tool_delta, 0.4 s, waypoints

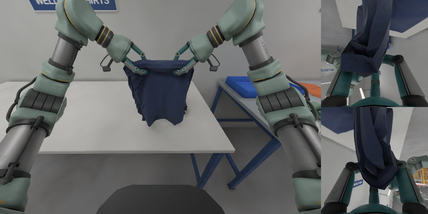R 66 131 464, -68 67 30, -63 -34 -70, 7, tips 0 -8 145, 18 10 149, -6 0 146. L -69 131 463, 68 67 30, -64 33 69, 5, tips 0 9 146, 15 -9 148, -6 1 146. Base. Head 0 36. Camera 496, 0 59 81, 100 0 0

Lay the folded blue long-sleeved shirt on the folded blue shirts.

R499502501500500500506t500517490i470483480m525489481 L501501498500500500509t500483490i471517480m524511482 B506450499 E500500
